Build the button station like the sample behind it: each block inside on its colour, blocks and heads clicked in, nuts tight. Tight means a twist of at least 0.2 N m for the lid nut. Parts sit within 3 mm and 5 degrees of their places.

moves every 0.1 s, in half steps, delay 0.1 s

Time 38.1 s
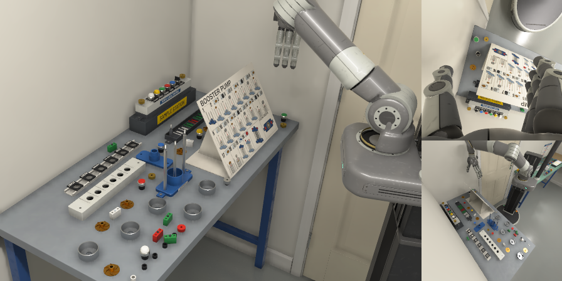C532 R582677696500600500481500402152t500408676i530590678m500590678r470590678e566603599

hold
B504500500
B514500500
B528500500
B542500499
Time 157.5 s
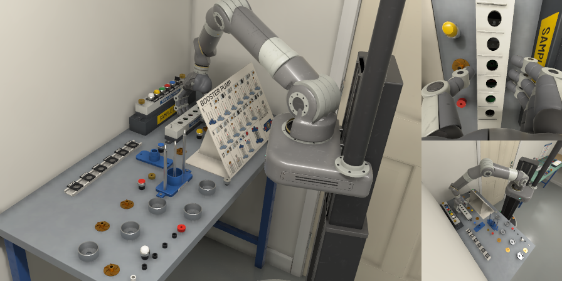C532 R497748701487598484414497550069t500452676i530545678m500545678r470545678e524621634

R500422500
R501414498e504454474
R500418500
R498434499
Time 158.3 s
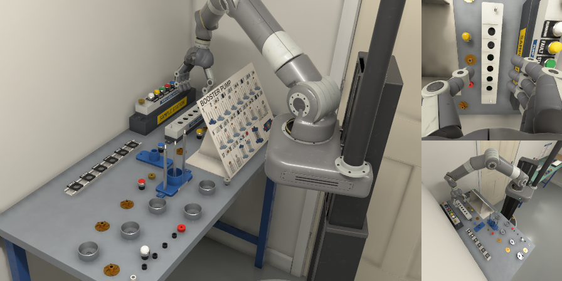C532 R497721701487598485414497550069t500452676i530545678m500545678r470545678e527607627

hold
Ri500501500r500501500
Rt500493502i500511501m500507502r500511501
Rt500478505i500534501m500521504r500534501
Rt500465503i500564488m500535502r500557492
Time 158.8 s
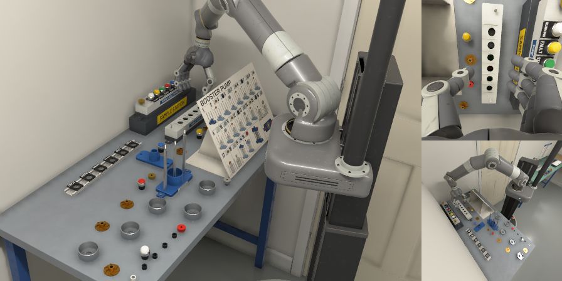C532 R497721701488598484414497550072t500451676i530548679m500547678r470548678e527607627

Rt500463498i500557485m500536498r500563481
Ri500538484m500525496r500537485
Rt500485496i500520486r500517489
Ri500512490r500506495
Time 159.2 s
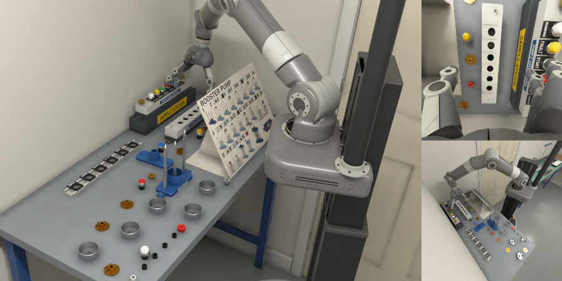C532 R497721701487598484414497550149t500414678i530613666m500586679r470615665e527607627

Rt500497499i500505496
Rt500504500i500506495m500496500r500511491
R497496497500498500500t500512500i500504496m500488500
R494492494500496500500m500488500
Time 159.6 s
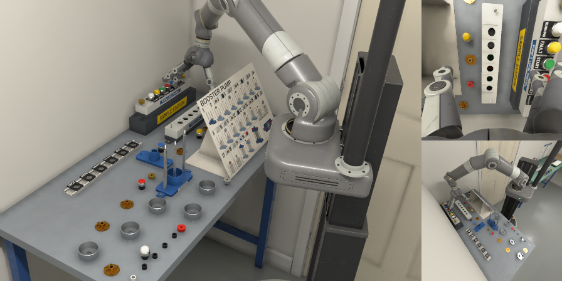C532 R497721701487598484414497550152t500408676i530623659m500589678r470619662e527607627

R492490491502494501500t500509499m500489500
R490490491503492499500t500508499m500489500
R487488488501488498500t500507499m500489499
R481488486500486500500t500507500m500489500
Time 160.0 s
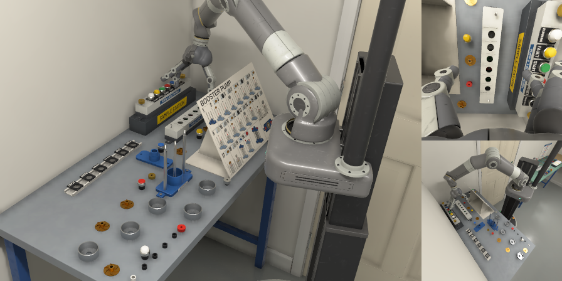C532 R495719699488598485412497547129t500421676i530621661m500574679r470624657e527605625

R478488483500484500500t500507500m500489500
R477486480500482500500t500508500m500488500
R475486478500480500500t500508500m500488500
R472488475502478501500t500509500m500488500
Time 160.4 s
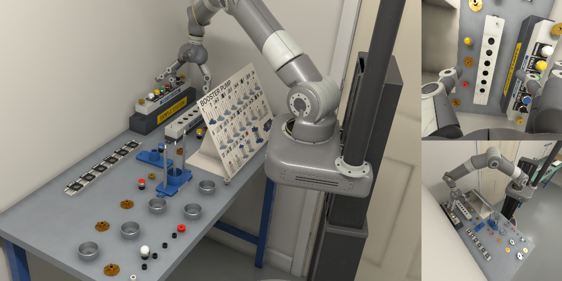C532 R490716695490598484407497535107t500429676i530620661m500559678r470625657e526604623

R469494472503476499500t500509500m500488496
R466496468503472499500t500509500m500488491
R464498468502472501500t500509500m500487484
R462500467500472500500t500510500m500489486
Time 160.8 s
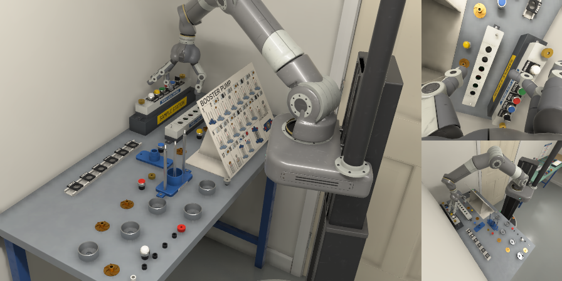C532 R484715689494598484402497517081t500439676i530620661m500543674r470625657e524602620

R464504468500470500500t500510499m500490491
R463510470502470501500t500510495m500497497
R464516468502472501500t500512489m500496499
R466520468502474501500t500512485
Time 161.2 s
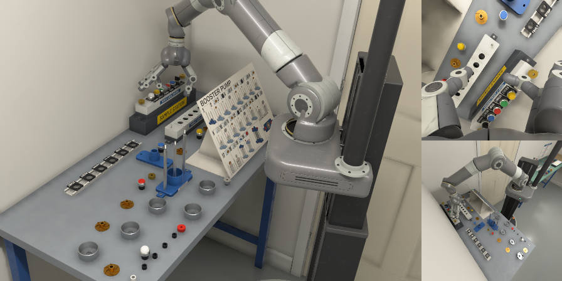C532 R476716682497599484400496494057t500450675i530620661m500531660r470625657e521602617

R467524473502474501500t500513486
R468528473502476501500t500510491
R470530474502476501500t500505499m500498500
R470530474502476501500t500500504i500502498m500490496r500498502
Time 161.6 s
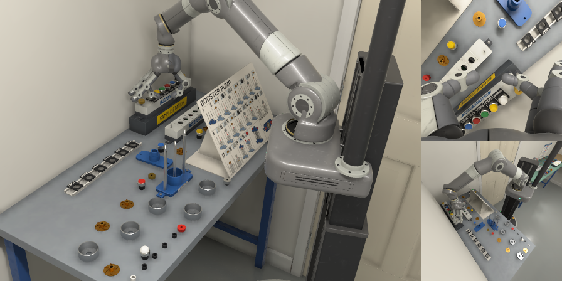C532 R469721676500599485403496475039t500466659i530620661m500529660r470625657e517605615

R470530474502476501500t500497501i500504496m500499500r500500499e478516489
R471532472501478503500t500499499m500502501e478516489
R471532472501478503500t500503497i500503497r500502498
R471530472502476501500r500503497
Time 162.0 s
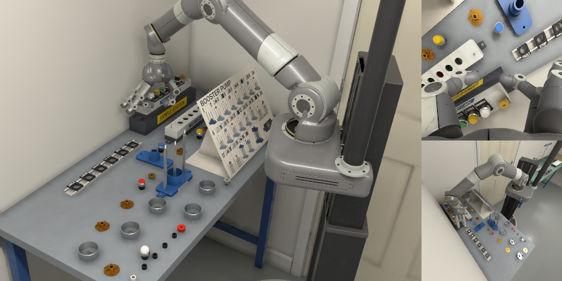C532 R462728670502599486410496458036t500466660i530619662m500526659r470621660e513608613

R470530474502476501500t500503499r500503497
R470530474499476502500i500507494r500505496
R470530474499476502500i500507494
R472528475502478501500i500505496r500505496
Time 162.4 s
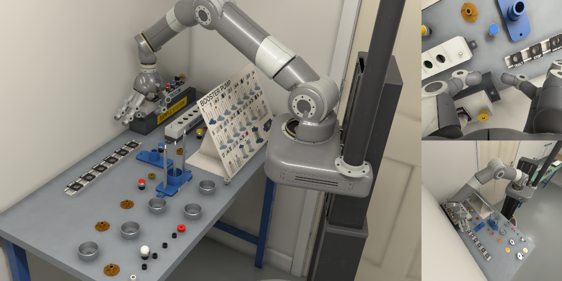C532 R456735664504599487419495442035t500469658i530619662m500528660r470620661e509613612

R472526475502478501500i500503497
R474526477501480503500
R477524480501482503500
R479524481501482503500
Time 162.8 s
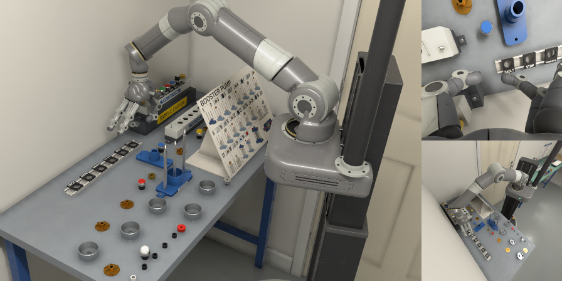C532 R449741659505599488430495429035t500469658i530624657m500528660r470625657e506617611

R479522481501482503500
R481518481500486500500
R484516485500488500500
R485516487499488502500
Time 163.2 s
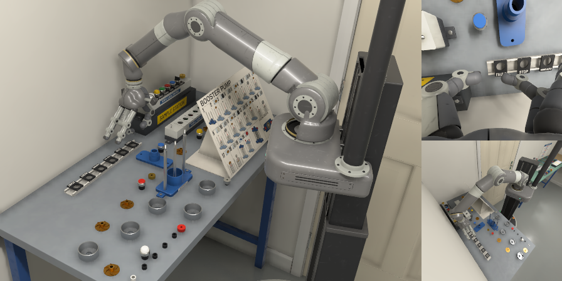C532 R445746655506599490440495420035t500469658i530625657m500528660r470625657e503621610

R486514490501488503500
R488512490502490501500
R488510490500492500500
R490508491500494500500
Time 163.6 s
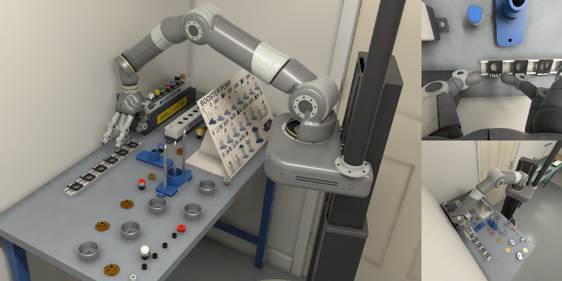C532 R442749653506599491447495415035t500469658i530625657m500528660r470625657e502624609

R494506494500494500500
R495504496
R499504497499498502500
hold
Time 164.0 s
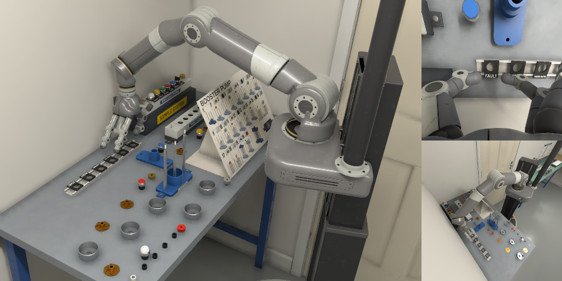C532 R440750651507599491451495413035t500469658i530625657m500528660r470625657e501625609

hold
hold
R498506499
R497514501
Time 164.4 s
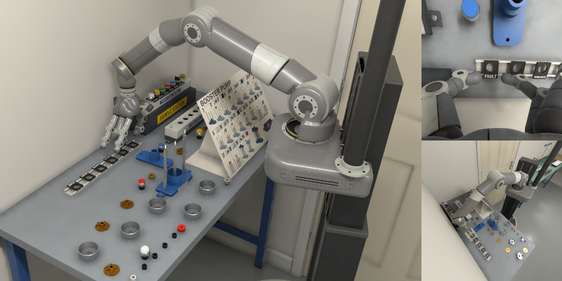C532 R440751651506599490451495413035t500469658i530625657m500528660r470625657e501625609

R500522500
R500524500
R500520500
R500516500
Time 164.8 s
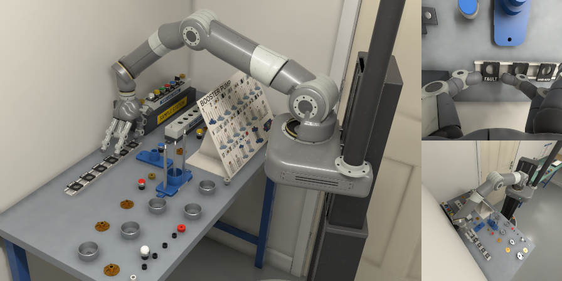C532 R440755651506599490451495413035t500469658i530625657m500528660r470625657e500628610

R500512500
R500506500
hold
hold
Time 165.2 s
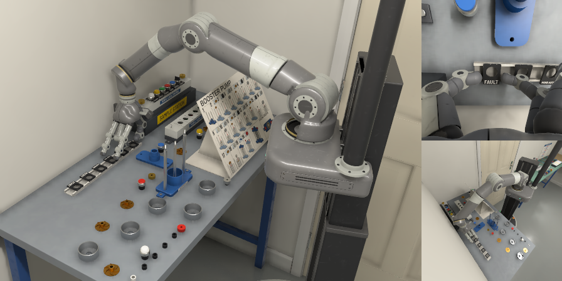C532 R440758651506599490451495413035t500469658i530625657m500528660r470625657e500630610

hold
Rt500505500m500495500
hold
Rm500495500
Rt500503500m500495500
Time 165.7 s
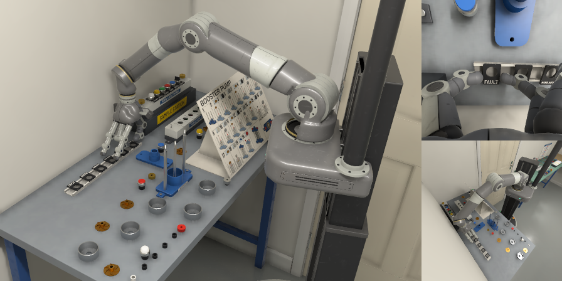C532 R440758651506599490451495413029t500472658i530625657m500524660r470625657e500630610

Rt500498500m500499500
Rt500500499i500497503m500497498r500497502
Ri500493506r500495504
R500498500t500502499i500493506m500496499r500493506
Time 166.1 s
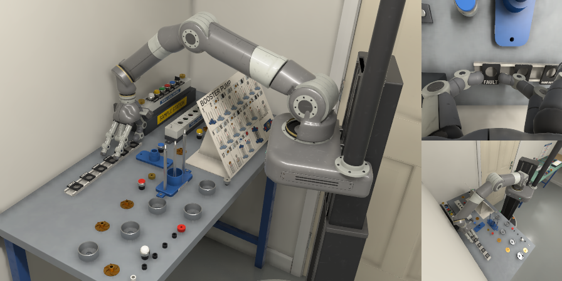C532 R440758651506599490451495413026t500473658i530624658m500522660r470623658e500630610

R500488500r500493505
R500470500i500495504m500497499r500492506
R510458501500512500500i500495504r500493505
R524452503501530498500
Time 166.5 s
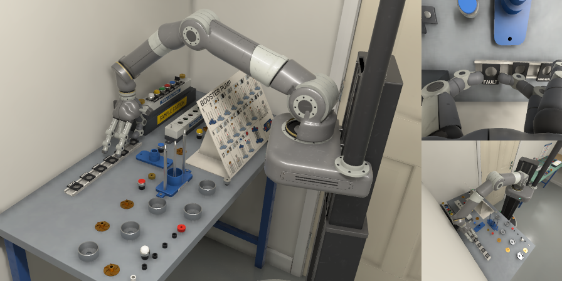C532 R440753651506599490450495414026t500473658i530617664m500522660r470614665e500628610

R537450507500548500500
R550452509500562500500e521438486
R557454511498572499500e522440482
R555456511498574499500
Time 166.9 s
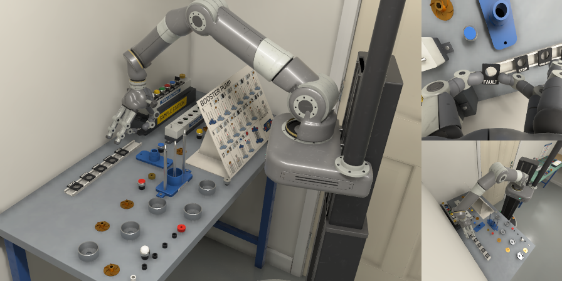C532 R449743653502599489420495440026t500473658i530614666m500522660r470611667e505615607

R554456515500574500500
R554454515501574498500
R553454517499574497500
R548454519498572499500
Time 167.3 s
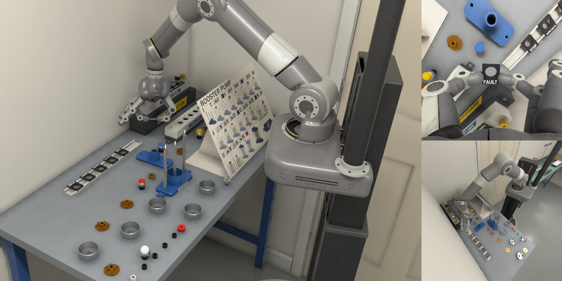C532 R461733656495599490400495493026t500473658i530614666m500522660r470611667e510602603

R547460523498572499500
R547468525500574500500
R544480526500574500500
R541490530498574499500e495496484
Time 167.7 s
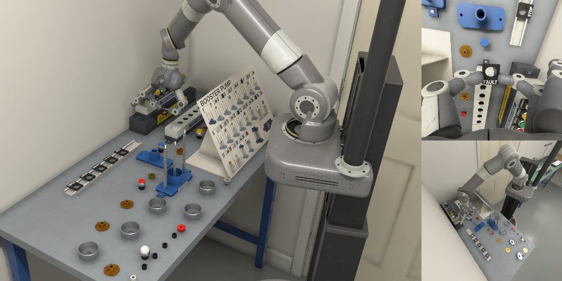C532 R471725661490599494413494548026t500473658i530614666m500522660r470611667e515594599

R537498535499572497500e488506486
R535502536501572498500e488508490
R534508540500574500500e485514495
R534518540500574500500
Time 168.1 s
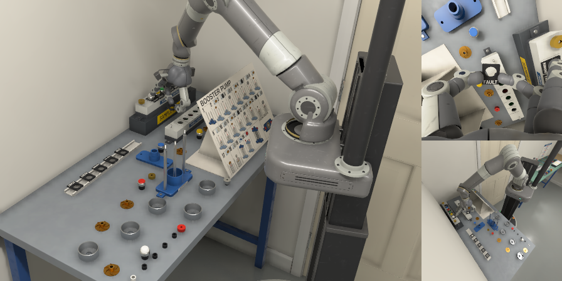C532 R479724669489599499452495588026t500473658i530614666m500522660r470611667e514594596

R533532544500574500500
R530540545500574500500
R526540544500570500500
R524538543502566501500
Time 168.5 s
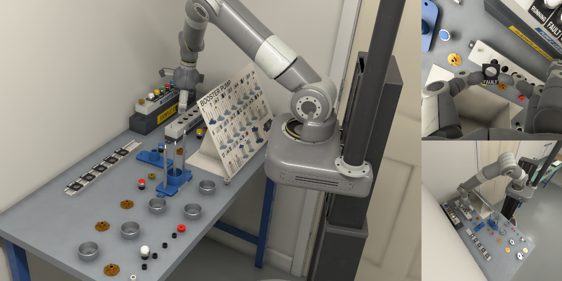C532 R486731679490599505507496600026t500473658i530614666m500522660r470611667e508601597

R520534538503556499500
R516534530503546499500
R510530522502532501500
R507526513502516501500
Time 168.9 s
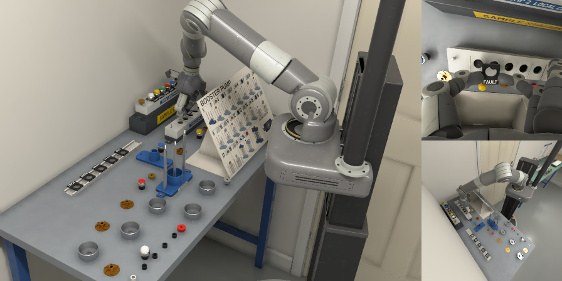C532 R490739686494599509546495589026t500473658i530614666m500522660r470611667e503612600

R503520505500506500500
R502512501500502500500
R500506500
hold
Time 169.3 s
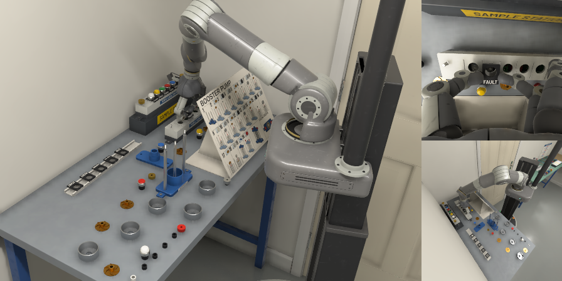C532 R491743687494599509550495586026t500473658i530614666m500522660r470611667e501616601

hold
hold
R500504500
R499510502
R499514502
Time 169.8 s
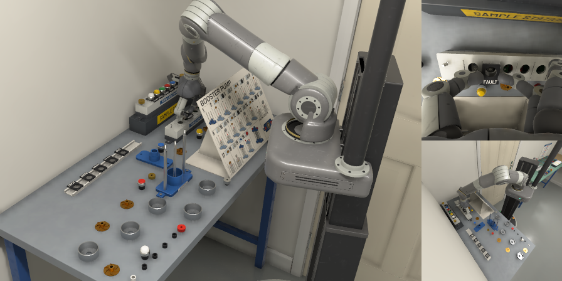C532 R491744687494599509550495586026t500473658i530614666m500522660r470611667e501616602

R500512500
R501508498
R501504498
hold
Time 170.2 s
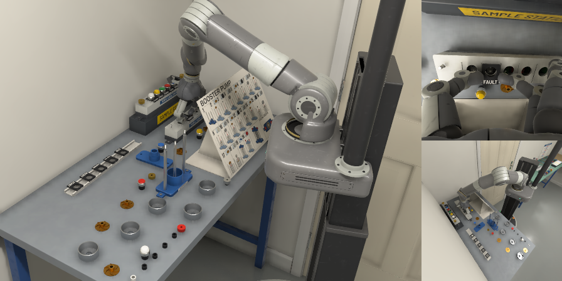C532 R491746688494599509550495586026t500473658i530614666m500522660r470611667e501618602

R500502500
Re495506496
hold
hold
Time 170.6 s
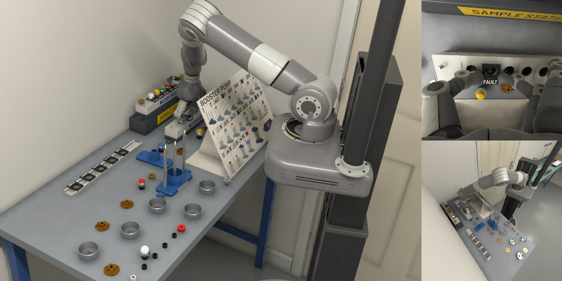C532 R491747688494599509550495586026t500473658i530614666m500522660r470611667e500618602

hold
Rt500501500m500499500
Rt500499500m500501500
Rt500497500m500502500
Rt500496500m500504500
Rt500497500i500505496m500506500r500506496
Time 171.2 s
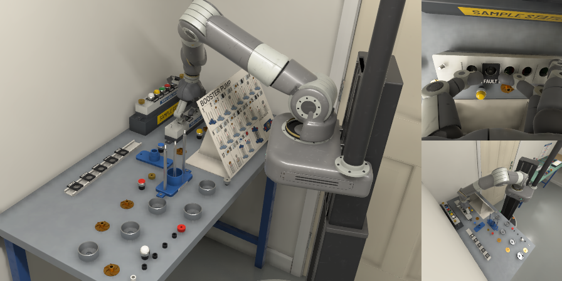C532 R491746688494599509550495586028t500471658i530614666m500523660r470611667e500619602

Rt500499500i500508494r500510493
hold
Ri500506495m500501500r500506495
Rr500504497
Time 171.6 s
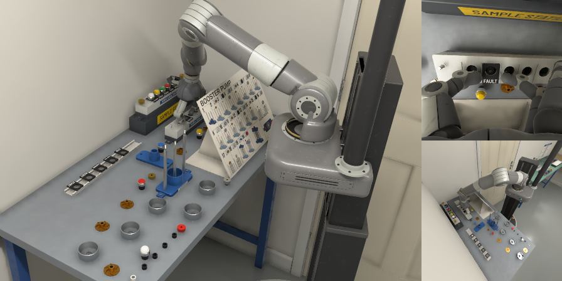C532 R491746688494599509550495586035t500469658i530621661m500528660r470621661e500619602

Ri500503497r500503497
R502496501
R502492501r500502498
R500482500
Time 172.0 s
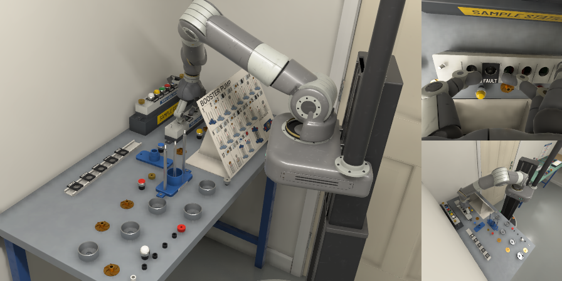C532 R491746688494599509550495586035t500469658i530624658m500528660r470624658e500618602

R498474499i500501499
R492470491
R481470480
R461476458
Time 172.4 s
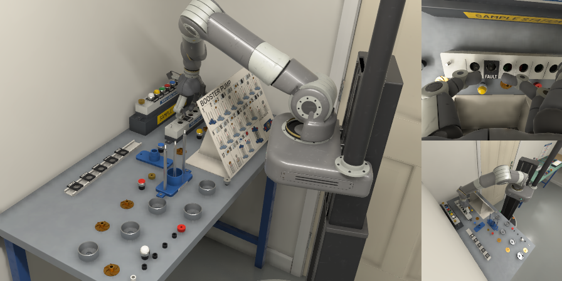C532 R490740686494599509550495586035t500469658i530625657m500528660r470624657e501615600

R442486438
R424492420
R415492411
R412492406
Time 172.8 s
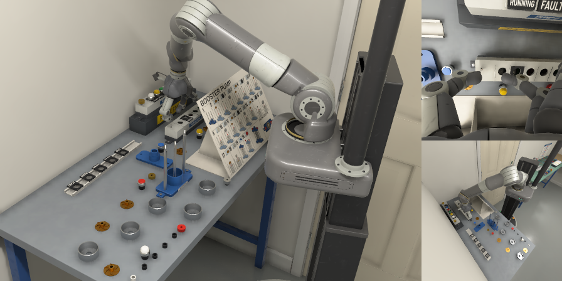C532 R476737672494599509550495586035t500469658i530625657m500528660r470624657e498612588

R411492403e482508417
R410498405e483514419
R410504405e485520426
R412516406e485526435
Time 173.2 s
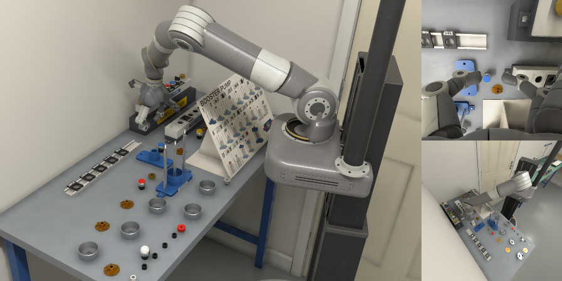C532 R456736651494599510550495586035t500469658i530625657m500528660r470624657e494613570

R413526408500498500500e485534441
R411528408e486540445
R413528408e487544448
R418528412e489544455
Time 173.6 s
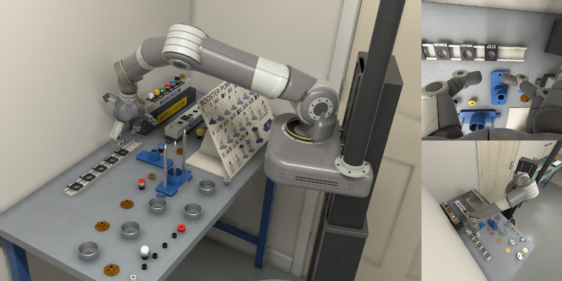C532 R437741630495599510550494587035t500469658i530625657m500528660r470624657e491621556

R424526420e490542464
R437522432e492538470
R451520449e494534479
R466522467
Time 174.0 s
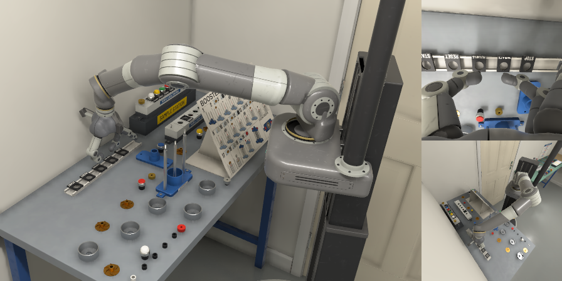C532 R422747614495599510550494587035t500469658i530625657m500528660r470624657e489631547

R483524482
R494516494
hold
R500498500
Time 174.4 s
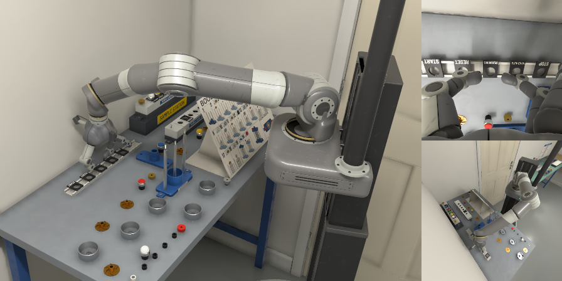C532 R418751610494599510550494587035t500469658i530625657m500528660r470624657e488636546

hold
R500500500
R500508500
R502514501
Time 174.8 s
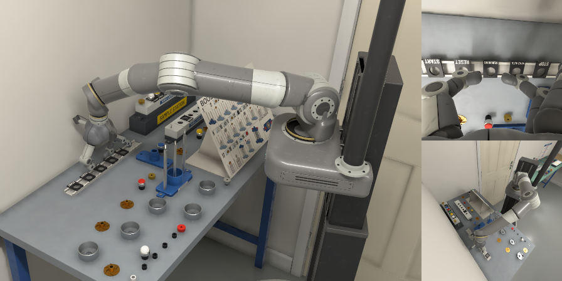C532 R418751610494599510550495587035t500469658i530625657m500528660r470624657e488636546

R502520501
R499524502
R499522502
R502516501
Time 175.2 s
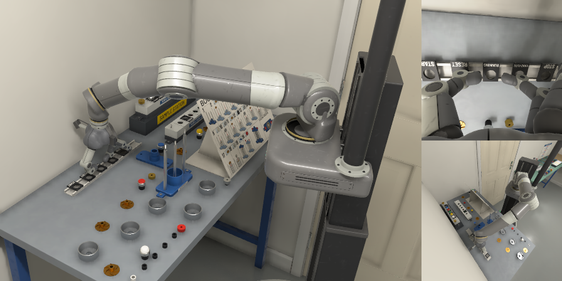C532 R418756610494599510550495587035t500469658i530625657m500528660r470624657e487638546

R500510500499500502500
R500506500
hold
hold
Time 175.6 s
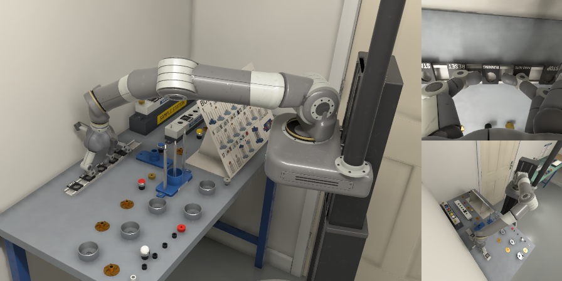C532 R418757611494599509550495587035t500469658i530625657m500528660r470624657e487639547

hold
Rt500504500m500495500
Rt500505500
Rm500495500
Rt500504500m500495500
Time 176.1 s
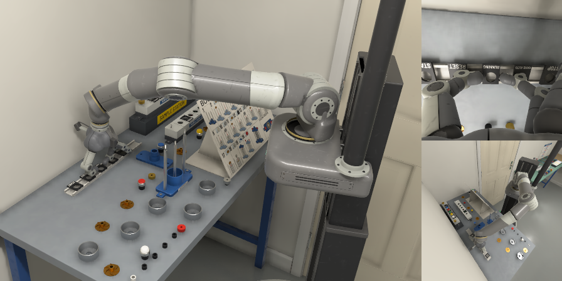C532 R418757610493599509550495587028t500473658i530625657m500524660r470624657e487639547

Rm500495500
Rt500499500m500498499
Rt500500499i500495504m500497498r500496504
R500500500i500493506r500493506
R500494500t500502499i500493506m500496499r500493506
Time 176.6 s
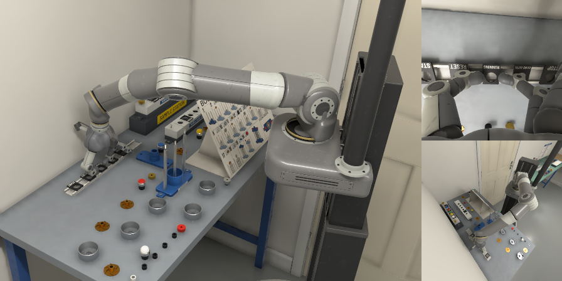C532 R418757610494599509550495587026t500473658i530622659m500522660r470623659e487639547

R500480500i500494505m500496499
R502464501500498500500t500503499i500493505r500496503
R516454509500484500500
R534456519500466500500i500495503r500497502
